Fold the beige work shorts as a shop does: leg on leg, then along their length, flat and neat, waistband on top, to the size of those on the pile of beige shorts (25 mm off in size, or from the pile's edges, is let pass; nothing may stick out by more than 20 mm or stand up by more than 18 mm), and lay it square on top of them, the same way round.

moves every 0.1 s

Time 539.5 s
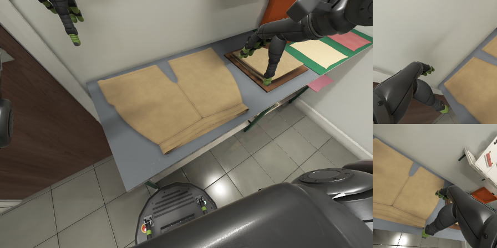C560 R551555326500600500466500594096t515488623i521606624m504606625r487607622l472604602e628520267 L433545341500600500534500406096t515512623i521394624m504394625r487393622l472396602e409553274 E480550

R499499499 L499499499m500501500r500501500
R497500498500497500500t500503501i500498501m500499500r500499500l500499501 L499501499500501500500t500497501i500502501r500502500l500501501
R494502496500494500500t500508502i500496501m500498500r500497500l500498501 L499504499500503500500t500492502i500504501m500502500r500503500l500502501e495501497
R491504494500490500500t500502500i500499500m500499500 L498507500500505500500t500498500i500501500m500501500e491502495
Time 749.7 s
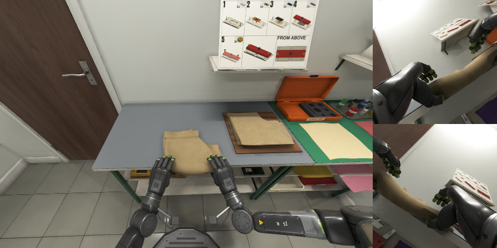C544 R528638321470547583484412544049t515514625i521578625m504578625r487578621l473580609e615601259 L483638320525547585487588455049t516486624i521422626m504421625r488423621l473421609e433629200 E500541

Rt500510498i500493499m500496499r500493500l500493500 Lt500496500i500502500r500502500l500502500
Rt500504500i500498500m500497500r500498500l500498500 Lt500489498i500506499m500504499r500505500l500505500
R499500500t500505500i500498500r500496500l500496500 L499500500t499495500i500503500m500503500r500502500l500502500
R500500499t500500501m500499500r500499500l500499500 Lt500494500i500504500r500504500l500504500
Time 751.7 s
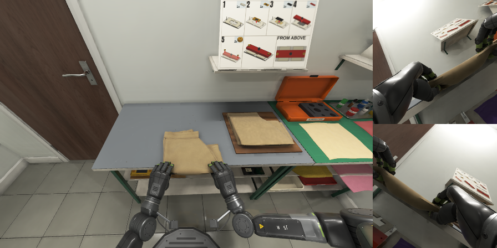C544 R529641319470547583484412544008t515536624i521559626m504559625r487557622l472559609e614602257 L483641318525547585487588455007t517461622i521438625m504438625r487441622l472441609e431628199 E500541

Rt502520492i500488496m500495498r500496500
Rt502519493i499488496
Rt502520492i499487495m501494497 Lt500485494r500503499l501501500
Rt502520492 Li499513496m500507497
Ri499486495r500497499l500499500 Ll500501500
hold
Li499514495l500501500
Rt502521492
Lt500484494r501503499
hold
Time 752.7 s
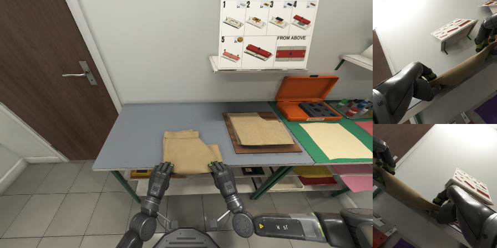C544 R529641319470547583484412544005t515539624i521559626m505558625r487555622l472554609e614602258 L483641318525547585487588455006t517461622i520439625m504439625r487443622l473444609e431628199 E500541

Rt502521491m500494498
hold
Rr501497499
Rm500493497
hold
R500498500 L499499501
R500493500499500500500 L499494501
R500489501 L500490502498500501500
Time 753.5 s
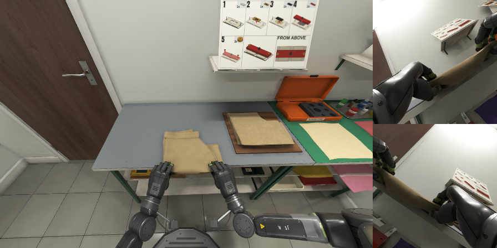C544 R529640319470547583484412545004t515539624i521559626m504558625r487554622l472554609e615601257 L483640317525547585486588455006t517461622i520439625m504440625r488444622l473444609e431628198 E500541

R500486501498500499500 L500486502
R500484502498500499500 L500484502498500501500m501507498
R500483502498500499500 L499483501498500500500
R499482502497500499500 L499482502497500500500l500501500
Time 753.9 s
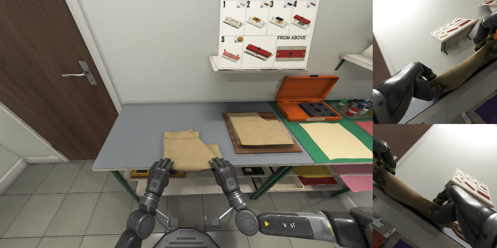C544 R529634319471550582483413547004t515539624i521559626m504558625r487554622l472554609e617599257 L483634318525550583486587452006t517461623i520440625m504440626r488444622l473444609e436628196 E500541

R499482503497500499500 L499482503497500501500m500507497r500503500
R499482505497500499500 L500481504497500501500
R500482506497500499500e505489505 L499481505497500501500
R500482506497500499500 L499482506497500501500
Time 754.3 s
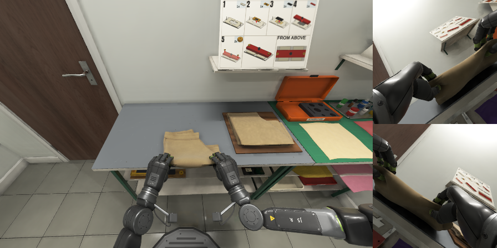C544 R529627321472554579482416551004t515539624i521559626m504558625r487553622l472554609e620595258 L483626319524554581484584448006t517461623i520440625m504441626r487445623l472445609e444628194 E500541

R499482507497500499500 L499483507497500501500i500514496
R499483507497500499500 L499483508t500483493
R499484508498500499500 L499484508498500500500m500507497e516502508
R499486507498500499500 L499486507498500501500i499514495r500502499l500501500e512502509
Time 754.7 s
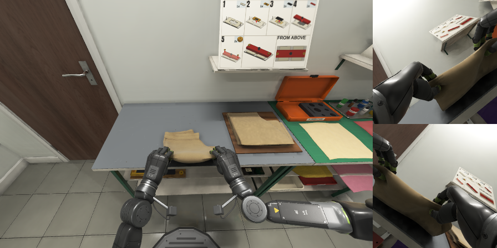C544 R529620323472557577481418554004t515539624i521559626m504558625r488553622l472554609e621591259 L483620322524557579483582446005t518461623i521440626m504441626r487445622l472445609e452628197 E500541

R499487507498500499500 L498488507497499501500t500482493e511502509
R499491505 L498491505m501507497e507502507
Le504501503
Li500515495r500502499
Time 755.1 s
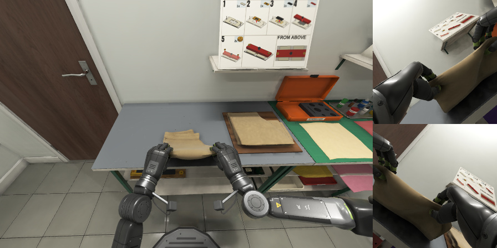C544 R529617324473558576480419555004t515539624i521559626m504558625r488553622l472554609e622589260 L483617323522559578483581444005t518461623i520440626m504441626r487446622l472446609e455629199 E500541

Lm500508497
hold
Ll500501500
Lt500480492r501502500
R499500501
R498500502
Lr500502499
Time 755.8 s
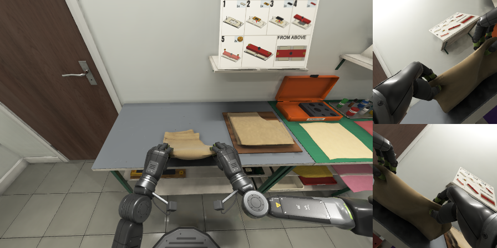C544 R529618325473558576480419555004t515539624i521559626m504558625r488553622l472554609e622589260 L483617323522559578483581444005t518462623i522441626m504442626r488447622l472447609e455629199 E500541

hold
R499499500
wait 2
L499499501e490502503
Le480503505
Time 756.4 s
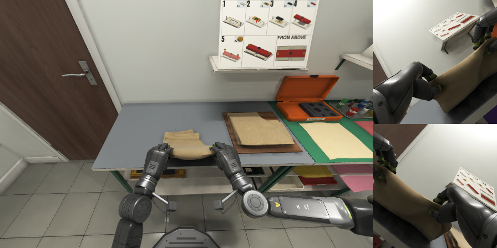C544 R528617325473558576480419555004t515539624i521559626m504558625r488553622l472554609e621589260 L483617323522559578483581444005t518462623i522441626m504442626r487447622l472447609e454629199 E500541

Le476504506
Le477503506
Le477502507
Le477501507
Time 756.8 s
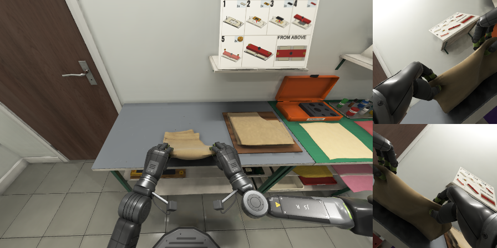C544 R528617325473558576480419555004t515539624i521559626m504558625r488553622l472554609e622589260 L483617323522559578483581444005t518462623i522441626m504442626r487447622l472447609e444630202 E500541

Le477501508
Le477501509
Le477500510
R499495502499500500500 L499496502
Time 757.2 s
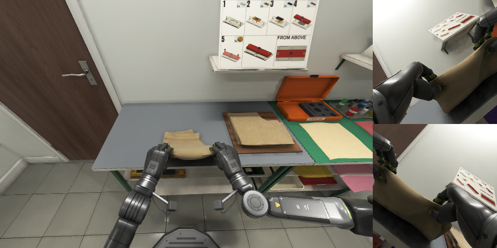C544 R529618325473558576480419555004t515539624i521559626m504558625r488553622l472554609e622589260 L483617323522559578483581444005t518462623i522441626m504442626r487447622l472447609e435631205 E500541

R499491504 L499491504499500500500
R500487506498500499500 L499487506498500500500
R500485507 L500485507498501500500e490503520
R499483508498500499500 L499484507498500501500e490502522
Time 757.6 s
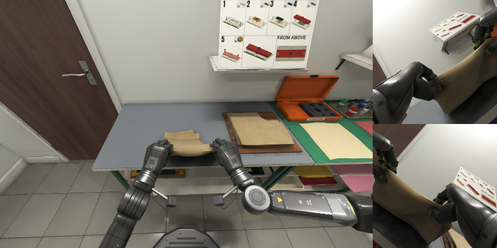C544 R529613327473560575480420557004t515539624i521559626m504558625r488553622l472554609e622587261 L483613325523560577483580442005t518462623i522441626m504442626r487447622l472447609e432632211 E500541

R499483508498500499500 L499483507498500501500e492502523
R499482508498500499500 L499482508498500501500
R499481508497500499500 L499481509497500501500
R499479509497500499500 L499480509497500500500
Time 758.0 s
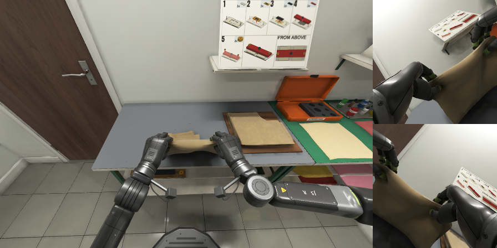C544 R528607330474563573479422559004t515539624i521559626m504558625r488553622l472554609e623583264 L483606328522563575482578440005t518462623i522441626m504442626r487447622l472447609e429632220 E500541

R499478510497500499500 L499479510497500500500
R499479510498500499500e500485510 L499479510497500501500
R499479510498500499500 L499478510
R500478510498500499500 L499478510498500501500
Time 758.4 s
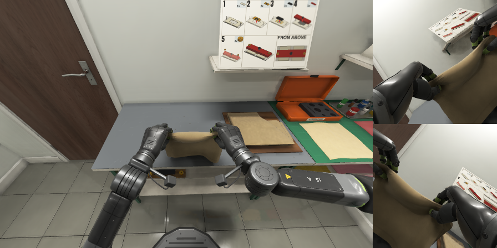C544 R528599333474566571478425562004t515539624i521559626m504558625r488553622l472554609e623578267 L483599332521566572481575437005t518462623i522441626m504442626r487447622l472447609e429632232 E500541

R500478510498501499500 L499478510498500500500
R499478510 L499478510498500500500
R499478511499500499500 L499478510e498492533
R499478511 L499478510499500501500e490489535
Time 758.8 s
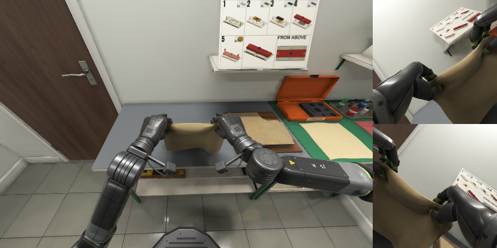C544 R528590338475568569477426564004t515539624i521559626m504558625r488553622l472554609e623573270 L483590336521568570481574435005t518462623i522441626m504442626r487447622l472447609e430630245 E500541

R499478510499500500500 L499479510499500501500e490487534
R499480509499500500500 L499480510
R499480509499500499500 L498481510499500500500
R499481509499500499500 L499481509499500500500
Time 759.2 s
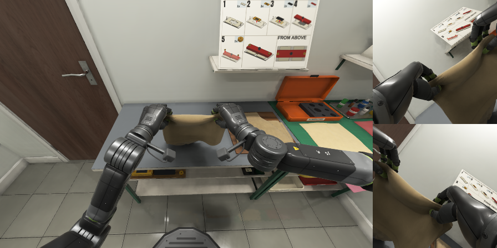C544 R528583342476569568477428565004t515539624i521559626m504558625r488553622l472554609e622569273 L483583340520569569480572434005t518462623i522441626m504442626r487447622l472447609e428626257 E500541

R499481509499500500500 L499481508499500500500
R500483508499500500500 L499482508499500500500
R500484507 L499484507
R499485506499500499500e499488505 L499485506499500501500
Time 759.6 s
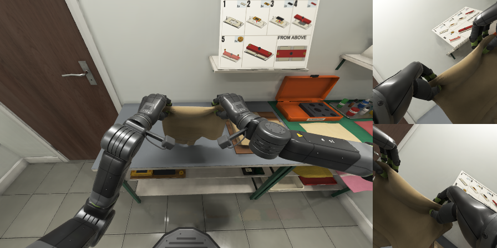C544 R528576345476570567477428566004t515539624i521559626m504558625r488553622l472554609e622565275 L482576344520570568480571433005t518462623i522441626m504442626r487447622l472447609e430622265 E500541

R499486506e498488505 L499486505e496488518
R499489504 L499489504i499515494e493490514
Rl500499500
hold
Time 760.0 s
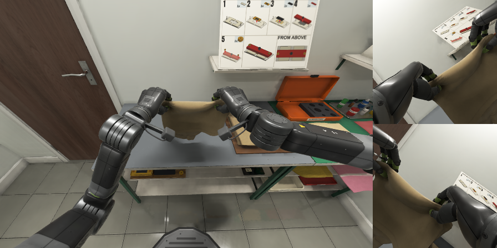C544 R528573347476571567476429567004t516539624i521559626m504558625r488553622l472554609e621562276 L482572346520571568480571432005t518462623i522441626m504442626r487447622l472447609e428618271 E500541

hold
hold
hold
R499498497 L498499498
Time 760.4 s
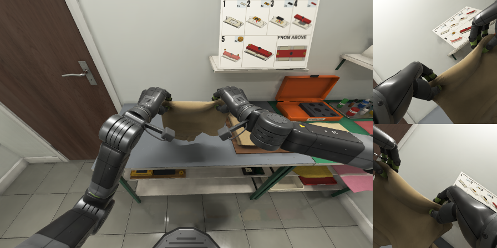C544 R528573347476571567476429566004t516539624i521559626m504558625r488553622l472553609e621562276 L482572346520571568480571432005t518462623i522441626m504442626r487447622l472447609e428618271 E500541

hold
hold
L499498498
hold
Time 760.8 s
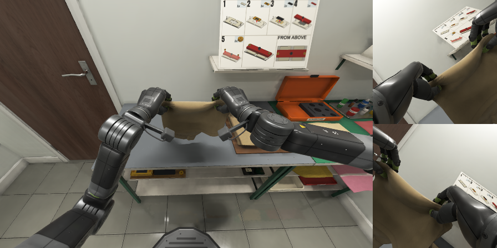C544 R528572347476571567476429566004t516539624i521559626m504558625r488553622l472553609e621562276 L482573345520571568480571432005t518462623i522441626m504442626r487447622l472447609e428619270 E500541

hold
hold
hold
hold
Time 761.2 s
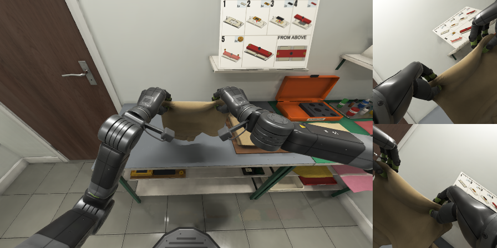C544 R528572347476571567476429566004t516539624i521559626m504558625r488553622l472553609e621562276 L482572345520571568480571432005t518462623i522441626m504442626r487447622l472447609e428619271 E500541

hold
hold
hold
R499497498502500501500 L499498499502500499500
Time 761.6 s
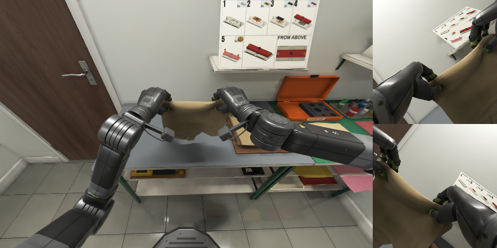C544 R528572347476570567476429566004t516539624i521559626m504558625r488553622l472553609e621562276 L482572345520571568480571432005t518462623i522441626m504442626r487447622l472447609e428619271 E500541

R500496498505500502500 L499496498505500498500
R500495498507500502500 L499495498507500498500
R500494498507500502500 L499494498508500498500
R499494498508500503500 L499494498509500497500
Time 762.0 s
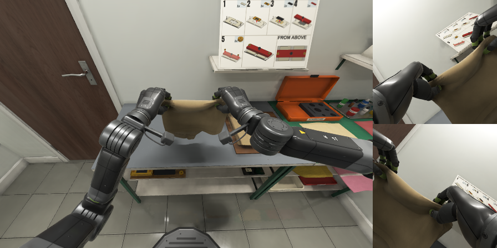C544 R528570347474564573479423560004t516539624i521559626m504558625r488553622l472553609e622564275 L482571345522563574482577439005t518462623i522441626m504442626r487447622l472447609e428620267 E500541

R499493498509501503500 L498493498509500497500
R500493498509501503500 L499493498509500497500
R500493498510500503500 L499493498510500497500
R500494499510500503500 L499494498510500497500
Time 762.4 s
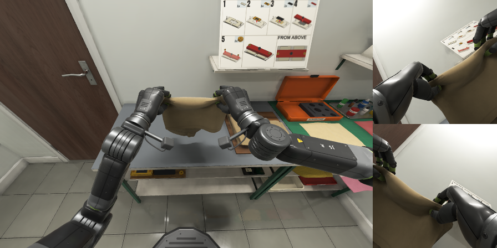C544 R528568347472552580482415549004t516539624i521559626m504558625r488553622l472553609e622568273 L482568345524552582485585450005t518462623i522441626m504442626r487447622l472447609e428623262 E500541

R499494499509500503500 L499494498509500497500
R499494499508500503500 L499494499509500497500
R499494498508500503500 L499494499509500497500
R499495498508500503500e501506498 L499495498508500498500
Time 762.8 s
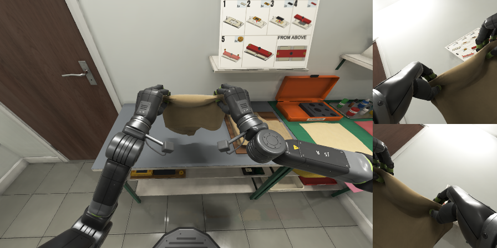C544 R528565347470542586486409539004t516540623i521559626m504558625r488553622l472553609e622572272 L482565345526541587488591460005t518462623i522441626m504442626r487447622l472447609e429626258 E500541

R499495498507500502500 L499496498506500498500
L499497499504500499500
hold
hold
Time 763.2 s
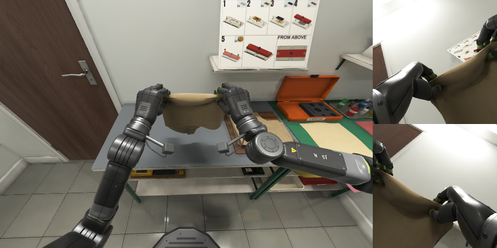C544 R528564347469537588487407535004t516540623i521559626m504558626r488553622l472553609e622573272 L482564345526537589489593465005t518461623i522441626m504442626r487447622l472447609e430627256 E500541

hold
hold
B501495500
B503487500
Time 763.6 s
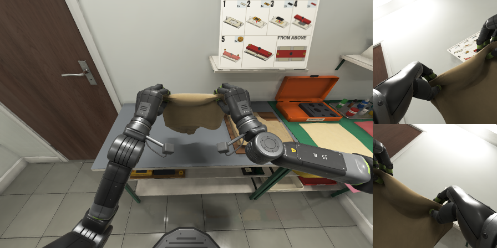C544 R528564347469538588487407535004t516540623i521559626m504558626r488553622l472553609e622573272 L483565345526537589489593464005t518461623i522441626m504442626r487447622l472447609e430627256 E500541

B505479500
L504499500 B507471500
B509463500
B511456500
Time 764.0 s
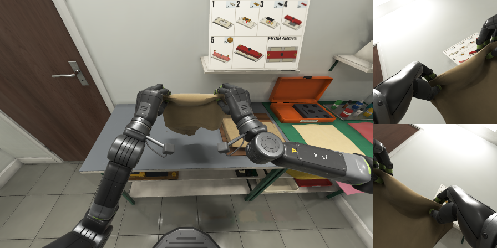C544 R528564347469537588487407535004t516540623i521559626m504558626r488553622l472553609e620573271 L483565345526537589489593464005t518461623i522441626m504442626r487447622l472447609e428627255 E500541

B512451500
B514445500
B514442499
B515438499
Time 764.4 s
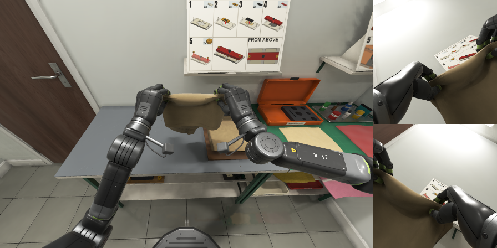C544 R528564346469538587487407535004t516540623i521559626m504558626r488553622l472553609e619573271 L482565345526537589489593464005t518461623i522441626m504442626r487447622l472447609e427627255 E500541

B515438500
B516437500
B516436500
B515438500
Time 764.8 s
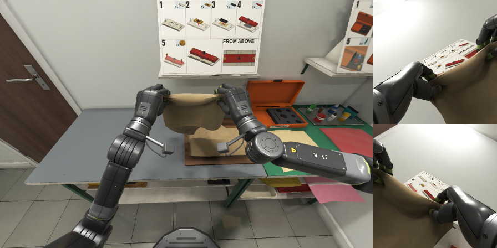C544 R528565346469538587487407535004t516540623i521559626m504558626r488553622l472553609e618573271 L482565345526537589489593464005t518461623i522441626m504442626r487447622l472447609e426627254 E500541

B514441500
B514444500
B512450500
B511455500
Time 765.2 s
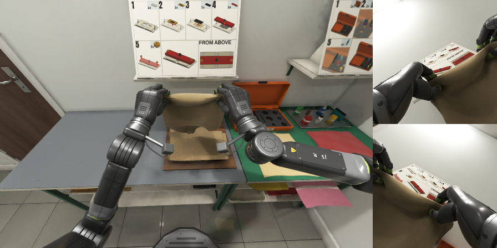C544 R528565346469538587488407535004t516540623i521559626m504558626r488553622l472553609e618573271 L482565345526537589489593464005t518461623i522441626m504442626r487447622l472447609e426627254 E500541

B509461500
B508468500
B506476500
B504485500
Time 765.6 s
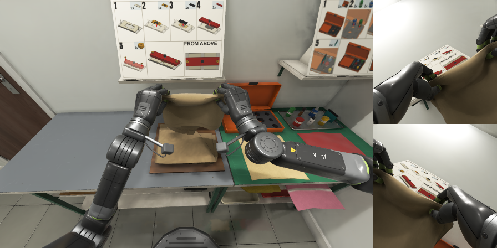C544 R527565346469538587488407535004t516540623i521559626m504558626r488553622l472553609e619573272 L482565345526537589489593464005t518461623i522441626m504442626r487447622l472447609e427627255 E500541

hold
hold
hold
hold
